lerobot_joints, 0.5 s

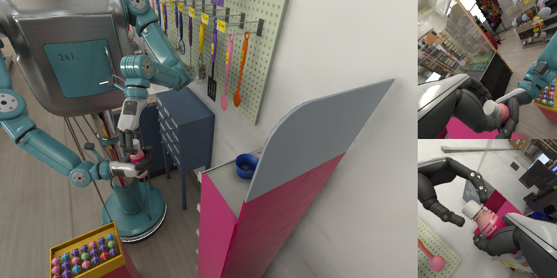R joints 52 3 -106 38 -138 -50 -66, 460 117 69, -31 95 5, 95 31 7, 0, tips 40 47 118, 18 34 103, 5 30 81. L joints 43 19 -42 106 34 -87 20, 475 65 145, 0 0 -100, -86 52 0, 41, tips 15 -17 124, 21 -73 125, 4 -73 125. Torso joints 627. Camera 981 17 581, -64 40 -66, 49 87 5
{"right_j1.pos": 52.3, "right_j2.pos": 3.1, "right_j3.pos": -106.1, "right_j4.pos": 38.3, "right_j5.pos": -137.6, "right_j6.pos": -49.8, "right_j7.pos": -65.9, "right_grip.pos": 0, "right_thumb_x.pos": 40.1, "right_thumb_y.pos": 46.9, "right_thumb_z.pos": 118.1, "right_index_x.pos": 18.4, "right_index_y.pos": 34.4, "right_index_z.pos": 102.5, "right_middle_x.pos": 5.4, "right_middle_y.pos": 30.4, "right_middle_z.pos": 81.1, "left_j1.pos": 42.5, "left_j2.pos": 19.4, "left_j3.pos": -42.1, "left_j4.pos": 106.4, "left_j5.pos": 33.6, "left_j6.pos": -86.7, "left_j7.pos": 20.3, "left_grip.pos": 43, "left_thumb_x.pos": 15.2, "left_thumb_y.pos": -16.8, "left_thumb_z.pos": 124.0, "left_index_x.pos": 21.2, "left_index_y.pos": -73.0, "left_index_z.pos": 125.0, "left_middle_x.pos": 4.0, "left_middle_y.pos": -73.4, "left_middle_z.pos": 124.9, "t1.pos": 626.6}

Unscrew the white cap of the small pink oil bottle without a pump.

{"right_j1.pos": 53.1, "right_j2.pos": 4.2, "right_j3.pos": -107.2, "right_j4.pos": 35.6, "right_j5.pos": -138.5, "right_j6.pos": -53.0, "right_j7.pos": -62.9, "right_grip.pos": 0, "right_thumb_x.pos": 40.1, "right_thumb_y.pos": 55.9, "right_thumb_z.pos": 115.0, "right_index_x.pos": 16.0, "right_index_y.pos": 27.3, "right_index_z.pos": 96.7, "right_middle_x.pos": 5.5, "right_middle_y.pos": 30.9, "right_middle_z.pos": 76.8, "left_j1.pos": 54.3, "left_j2.pos": 16.4, "left_j3.pos": -44.2, "left_j4.pos": 80.3, "left_j5.pos": 70.8, "left_j6.pos": -82.4, "left_j7.pos": -38.3, "left_grip.pos": 47, "left_thumb_x.pos": 15.3, "left_thumb_y.pos": -16.0, "left_thumb_z.pos": 123.8, "left_index_x.pos": 21.2, "left_index_y.pos": -76.1, "left_index_z.pos": 124.9, "left_middle_x.pos": 4.1, "left_middle_y.pos": -76.3, "left_middle_z.pos": 124.8, "t1.pos": 626.7}
